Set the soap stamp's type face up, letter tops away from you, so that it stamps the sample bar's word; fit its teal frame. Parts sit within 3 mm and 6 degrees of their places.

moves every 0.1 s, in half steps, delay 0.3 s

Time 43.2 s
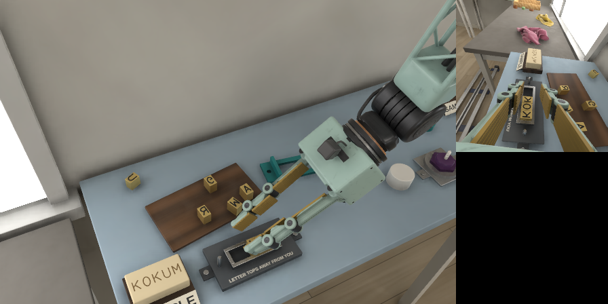C547 R513660353427562471462499592042e598495352

R417498552512544499500
R419500552512544499500
R419500552509544500500
R416498553506544501500
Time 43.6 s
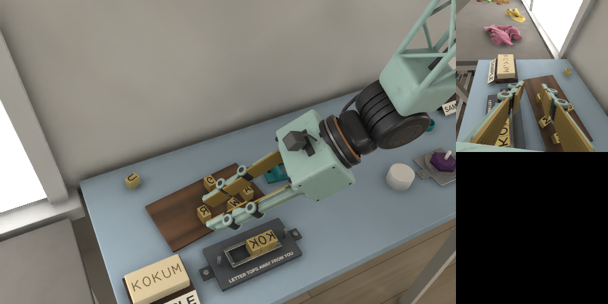C547 R497657363423563494488494599042e591492342

R415500555504546502500
R416500553503546504500
R417502552500544504500
R419502552497544505500
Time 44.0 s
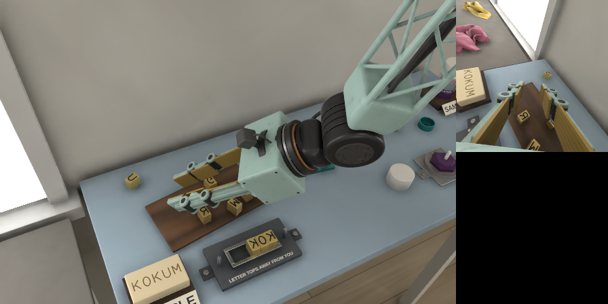C547 R481657374425563518516490598042e580494332

R426502547495540506500
R436502541494534508500
R454504532496526507500
R471508521497518505500
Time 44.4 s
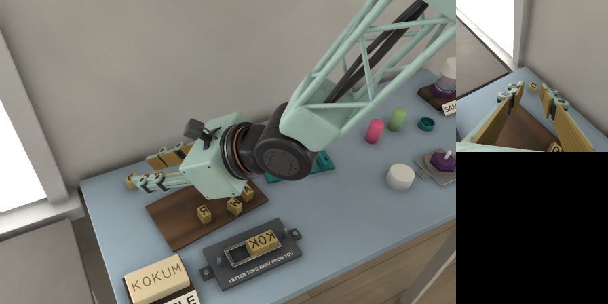C547 R464657385432563537543494590042e570501324

R484506510500510504500
hold
hold
R500502500
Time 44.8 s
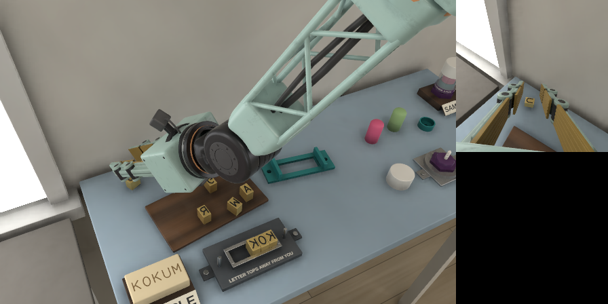C547 R453658392437562546559500581042e563507322

hold
hold
R500508500500502500500
R502520501
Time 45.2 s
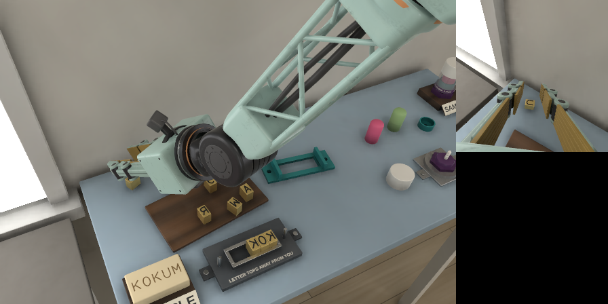C547 R453659392437562548560500580042e562508321

R500538500
R500544500
R500540500
R500526500
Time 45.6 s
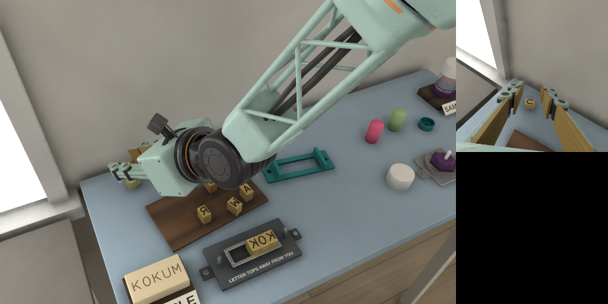C547 R453661392438562548561500579042e562509322

R500510500
hold
hold
R500500500500502500476
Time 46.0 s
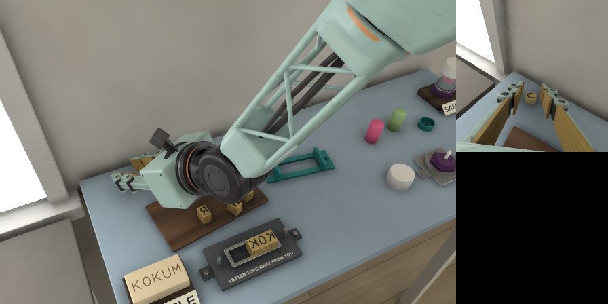C547 R453668393438561548561500579042e559515323

hold
R500500500500500500500
hold
hold
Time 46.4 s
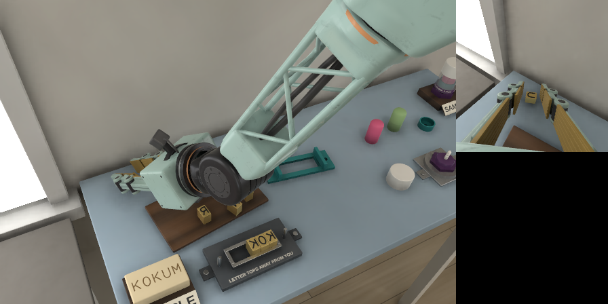C547 R453669393438561549562500579042e558515323

hold
hold
hold
R500486500500500500490
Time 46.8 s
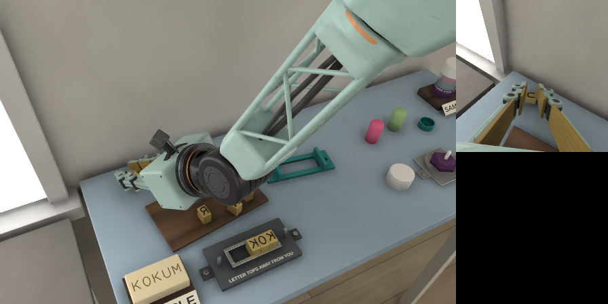C547 R453669393438561549562500579025e558515323

R501470498
R509442491502494496500
R522424480505488494500
R547434461509474491500
R567460445512462490500
R577488438514456491500
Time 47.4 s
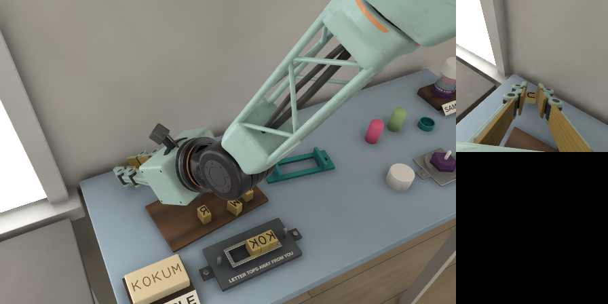C547 R453663392437561548560499580025e561510322

R581498434508454493500
R579504435505452494500
R582504437501452494500
R582504437497452496500
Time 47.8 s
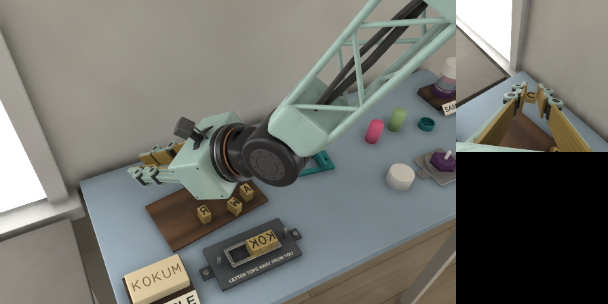C547 R465653382431561540541488590025e571497321

R583502439495454497500
R582502441492452498500
R582504441491452500500
R584504442488452501500
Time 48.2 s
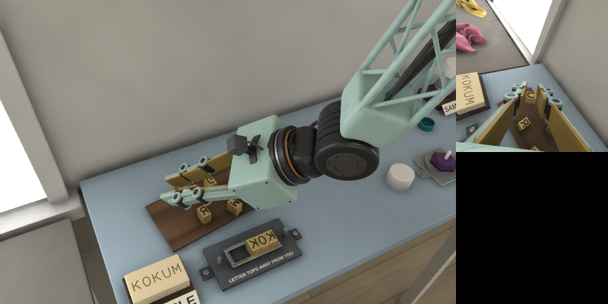C547 R482653369424562520512483598025e581491327

R580504445488454501500
R571510454489458499500
R558514462491464500500
R538520475493474501500
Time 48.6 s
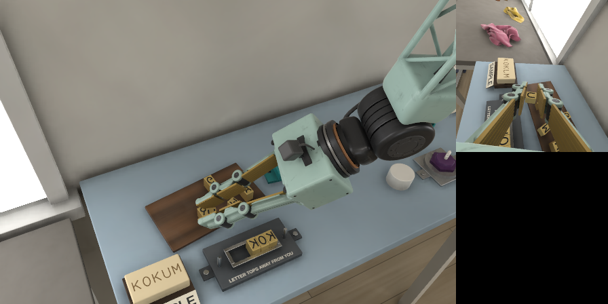C547 R498653357422563495482486597025e592488337

R521520486496486500500
R508514493
R504506497500498500500
R502500501
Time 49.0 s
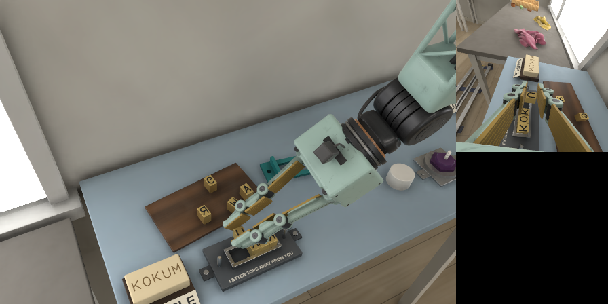C547 R510655350426562474460490591025e597491346

hold
hold
hold
R500506500
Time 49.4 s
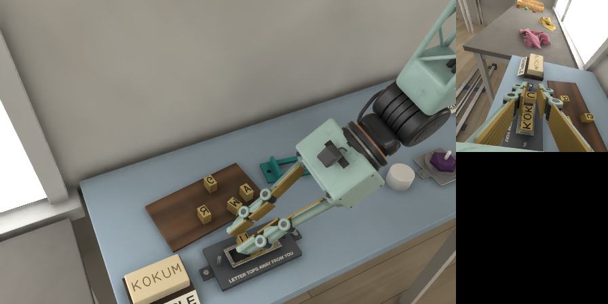C547 R511657349426561471457491590025e597493348

R500512500
R500518500499500502500
R500518500
R502518501
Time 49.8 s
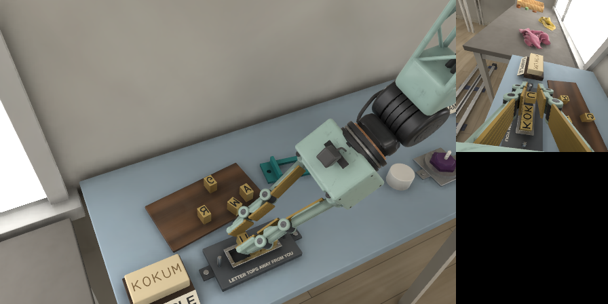C547 R511658349426561471457491590025e597493348

R502514501
R502510501
R501506498
R502504496
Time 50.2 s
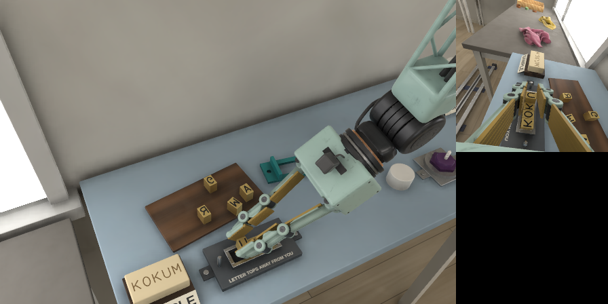C547 R511662349426561471457491590025e595496351

R505504496
R503508499496500498500
R501510503493500496500
R500512504489500494500
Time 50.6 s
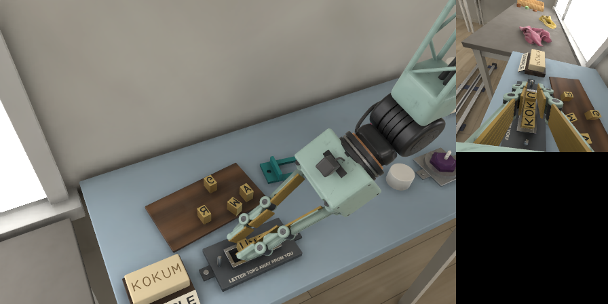C547 R512663349426561471457491590025e595498351

R499510506489502494500
R500506504493500496500
hold
hold
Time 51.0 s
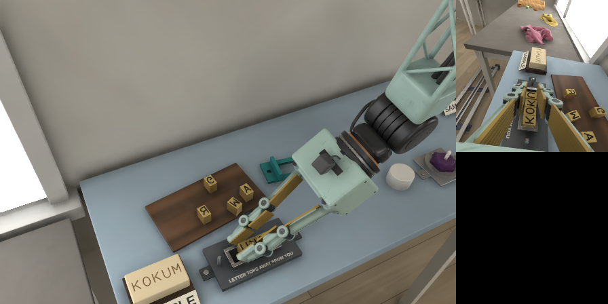C547 R512665349428561467457497590025e594499353

R498502499500502500517
R498500499500500500500
hold
R500498500
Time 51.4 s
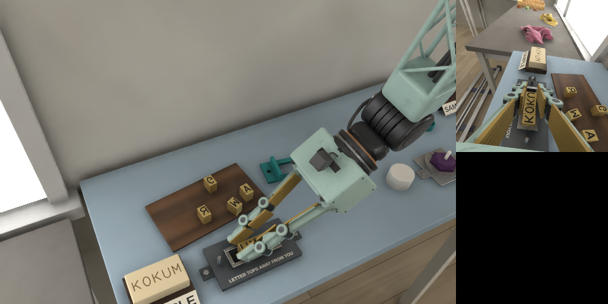C547 R512666350428561466457500590025e594501354

R500486500
R502474501498502499500
R501468503496518500500
R503474508494534499500
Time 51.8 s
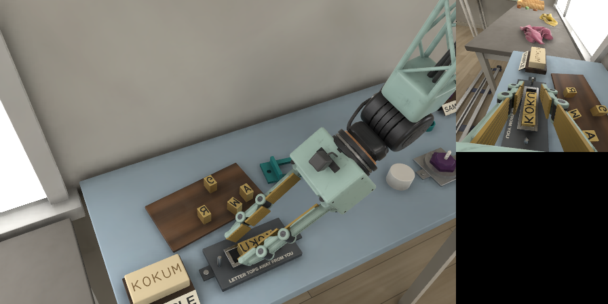C547 R512665350428561466457500590042e594501354

R502480510494546499500
R503486513496548498500
R503494513499548497500
R501494512502546496500
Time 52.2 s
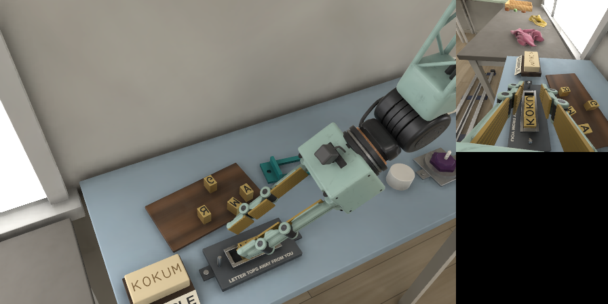C547 R512660351424560475471503596042e596495350

R501496512505546496500
R501496512507544495500
R501498512508542493500
R498498512510540494500
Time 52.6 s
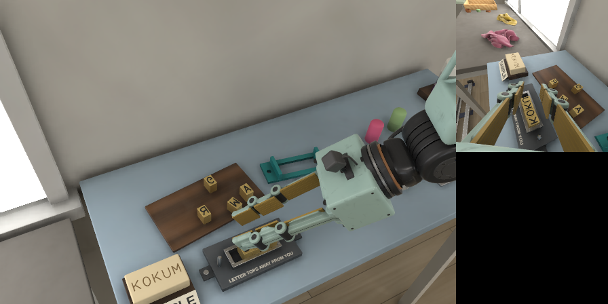C547 R512658353421561500504504600042e594490342

R498500512512540495500
R498500512514540494500
R498498512516540495500
R496500512517542493500
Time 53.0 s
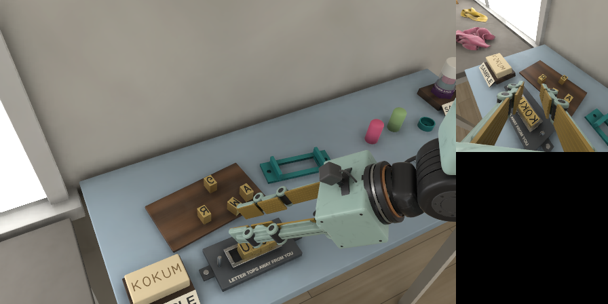C547 R512657356426563524531500595042e586487329

R496502512516542495500
R496502512518542496500
R497502514518542496500
R494502512518544496500
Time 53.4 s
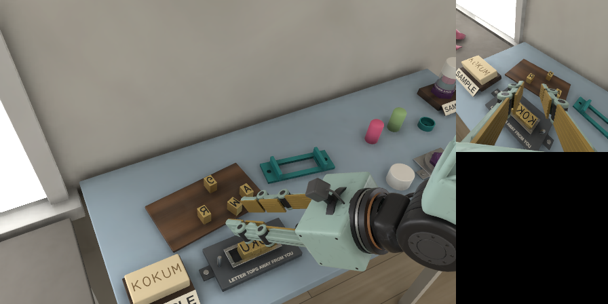C547 R512657358438562548555490583042e577487314

R494502512517546498500
R492504512518546500500
R491502513517548502500
R491502513516550504500
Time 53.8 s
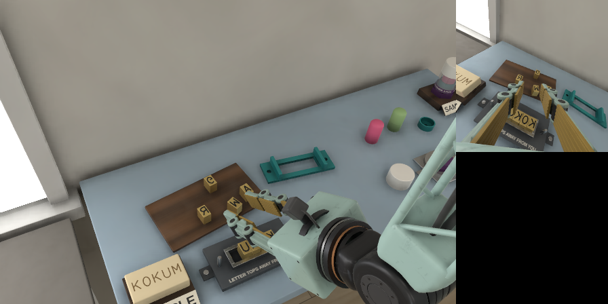C547 R512657361455557569575482564042e566491300

R492502516512554506500
R492504516509558509500
R491500518507560513500
R488500519503562515500
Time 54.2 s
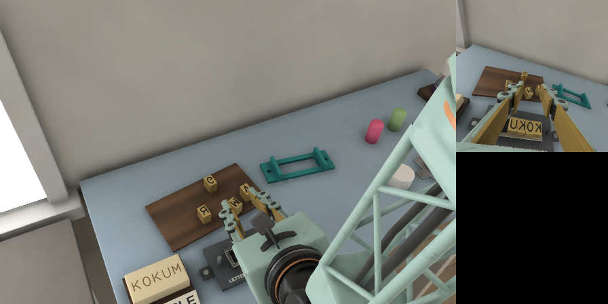C547 R510658364480550584591479534042e555500288

R489500521498564517500
R491498522492564520500
R494498524486564522500
R494496524484560523500
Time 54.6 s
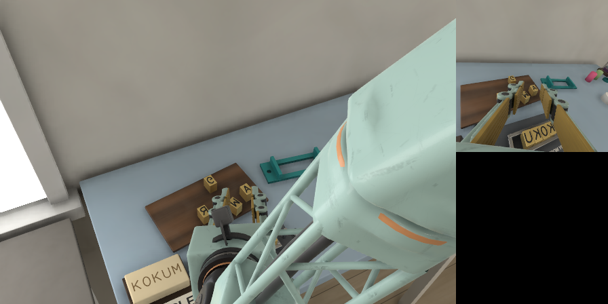C547 R509658368513547587599487492042e547510284

R495498522483550520500
R497498519485538517500
R500498513488526514500
R501496512491518509500
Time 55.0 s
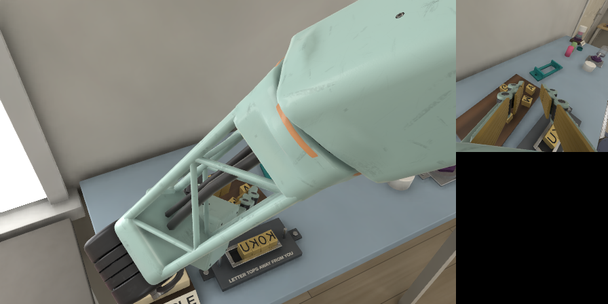C547 R507657372541559569587498450042e545516292

R499498506495508504500
hold
R500500500
hold
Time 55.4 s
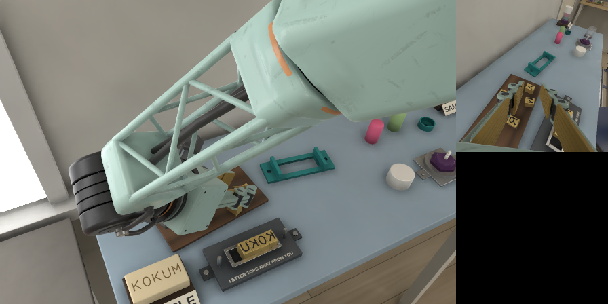C547 R507656375548568556576500435042e547517300

R500502500500500500500
R502510501500502500500
R502522501
R502536501500502500500
